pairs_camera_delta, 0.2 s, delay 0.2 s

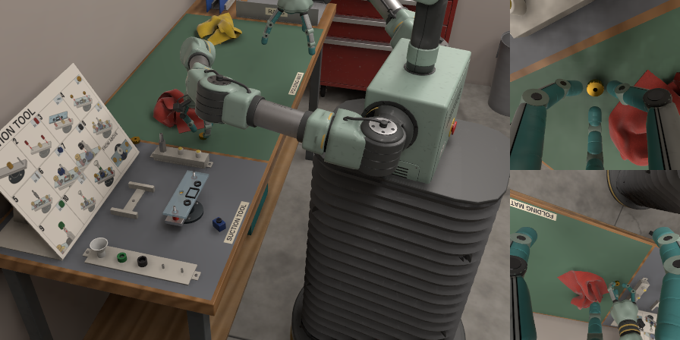R 108 -366 1617, 0 78 62, -45 56 -70, 142, tips 0 -82 147, 71 41 147, -71 41 147. L -150 -120 1666, 0 78 62, -99 -9 11, 35, tips 0 25 147, 22 -13 147, -22 -13 146. Base. Camera 1784, 0 -78 -63

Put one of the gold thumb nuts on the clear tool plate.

R: position x=+0 y=+0 z=+0 rotation rx=+0.1 ry=+0.0 rz=+0.0 | L: position x=-1 y=+15 z=+13 rotation rx=+0.0 ry=+0.0 rz=+0.1 grip=+1 index index_x=+0 index_y=+0 index_z=+0 middle middle_x=+0 middle_y=+0 middle_z=+0
